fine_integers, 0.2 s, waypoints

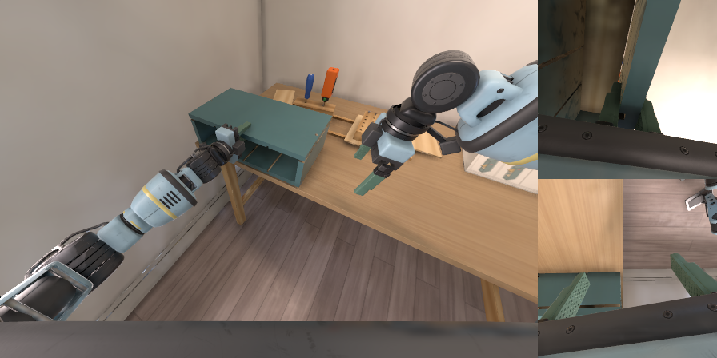R 500 -219 175, 5 17 -98, -96 29 0, 109. L 732 73 134, 86 -51 0, 0 0 100, 18. Base. Head 0 50. Camera 210 0 491, 64 0 -77, 0 -100 0
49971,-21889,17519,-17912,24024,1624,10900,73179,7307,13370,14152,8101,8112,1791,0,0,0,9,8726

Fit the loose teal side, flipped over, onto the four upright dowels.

49905,-21872,17541,-17910,24020,1619,10900,73179,7307,13151,14066,7970,8224,0,6,1,0,12,8727
